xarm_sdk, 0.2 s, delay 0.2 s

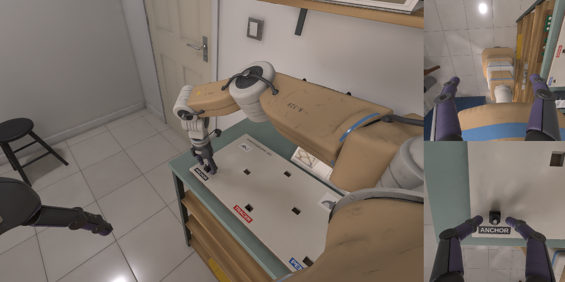R 485 -370 41, 0 -15 -99, -100 0 0, 41, tips 0 -29 146, 0 29 147. L 280 48 352, 0 0 -100, 0 -100 0, 126, tips 0 75 146, 0 -74 147. Base. Head -40 42. Camera 82 -55 635, 56 -48 -67, -64 -77 0
right.set_servo_cartesian([485.1, -370.0, 41.1, -179.7, -8.9, -89.9])
right.set_gripper_position(279)
right.move_thumb(0.0, -29.4, 146.3)
right.move_index(0.0, 28.6, 146.5)
left.set_servo_cartesian([280.1, 47.9, 351.9, -179.9, 0.2, 0.0])
left.set_gripper_position(850)
left.move_thumb(0.0, 74.6, 146.0)
left.move_index(0.0, -74.0, 146.6)
base.move(0.0, 0.0, 0.0)
head.move(-40.1, 42.1)

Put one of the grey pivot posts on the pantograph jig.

right.set_servo_cartesian([465.5, -368.8, 120.8, -180.1, -7.7, -87.8])
right.set_gripper_position(194)
right.move_thumb(0.0, -23.0, 145.2)
right.move_index(0.0, 20.0, 145.4)
left.set_servo_cartesian([279.9, 48.0, 352.0, -179.9, 0.1, 0.0])
head.move(-40.0, 42.1)
